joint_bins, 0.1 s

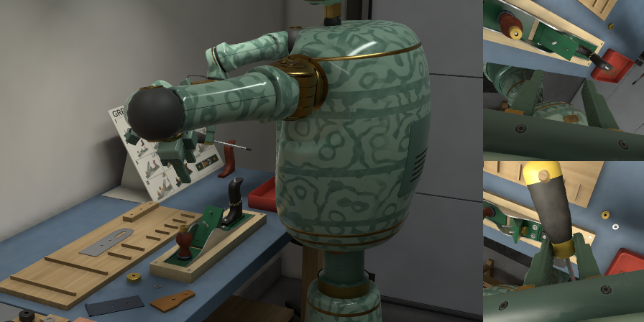R joints 93 41 -93 116 114 -83 69, 442 -93 1111, 2 29 -96, 49 -84 -24, 26. L joints 101 74 -107 137 117 -61 87, 349 177 1119, 1 -55 -84, 24 -81 53, 49. Torso joints 453. Base. Camera -441 1504 1616, 42 -86 -30, -90 -44 0

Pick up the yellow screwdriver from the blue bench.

115 131 138 136 117 139 94 1 129 115 132 126 127 135 127 114 129 128 128 128
